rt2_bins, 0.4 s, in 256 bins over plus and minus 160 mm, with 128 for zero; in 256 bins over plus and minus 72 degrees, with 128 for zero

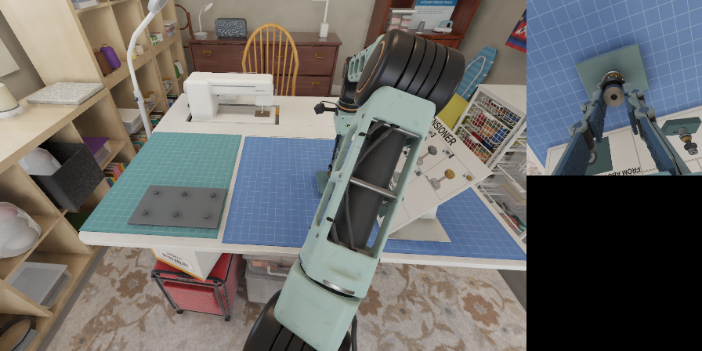R 347 -489 127, 0 -1 -100, 72 -69 0, 25. Base. Camera -12 83 615, 60 -45 -66, -60 -80 0

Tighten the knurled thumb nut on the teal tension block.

0 128 128 128 128 128 48 219 128 128 128
